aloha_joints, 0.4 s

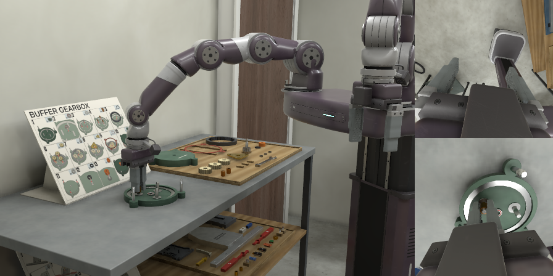R joints 8 81 4 52 0 43 52, 584 -265 35, 0 0 -100, -87 -50 0, 14. L joints 39 -1 21 132 0 27 -39, 248 341 274, 0 0 -100, 0 -100 0, 94. Torso joints 864. Base. Camera 980 1118 483, -40 -89 -20, -91 41 1
[0.684, -0.016, 0.371, 2.310, 0.001, 0.476, -0.685, 1.00, 0.144, 1.406, 0.072, 0.909, -0.001, 0.756, 0.905, 0.15, 0.864, 0.000, 0.000, 0.000]

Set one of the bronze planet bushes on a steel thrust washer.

[0.684, -0.015, 0.371, 2.309, 0.000, 0.476, -0.684, 1.00, 0.143, 1.425, 0.071, 0.894, 0.000, 0.750, 0.905, 0.01, 0.864, 0.000, 0.000, 0.000]
